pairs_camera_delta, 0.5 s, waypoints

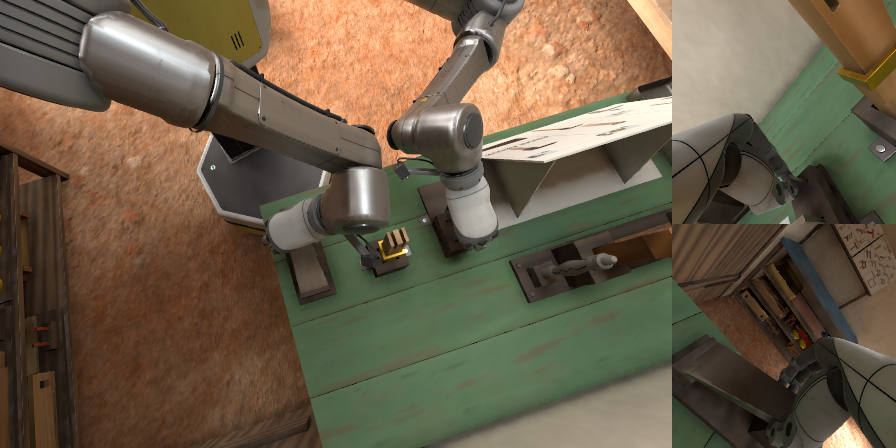R -78 21 639, -7 -1 100, -94 32 -6, 36, tips 14 24 134, 26 76 135, 8 75 135, -11 44 67. L 248 22 634, 31 27 91, -27 -89 36, 0, tips 17 -41 134, 18 -57 136, 7 -47 79, -11 -43 70. Base. Camera 692, -4 -27 -96

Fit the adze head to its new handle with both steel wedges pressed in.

R: position x=-1 y=-7 z=-27 rotation rx=+0.0 ry=+0.0 rz=-0.1 grip=-15 thumb thumb_x=+3 thumb_y=+31 thumb_z=-10 index index_x=-2 index_y=-16 index_z=-4 middle middle_x=-1 middle_y=-16 middle_z=-6 ring ring_x=+0 ring_y=+2 ring_z=-6 | L: position x=-1 y=-4 z=-16 rotation rx=+0.0 ry=+0.0 rz=-0.1 grip=+1 thumb thumb_x=+4 thumb_y=-31 thumb_z=-15 index index_x=+7 index_y=+31 index_z=-17 middle middle_x=+0 middle_y=+0 middle_z=-6 ring ring_x=+0 ring_y=-1 ring_z=-6 | base forward=+0 left=+0 turn_left=+0.0
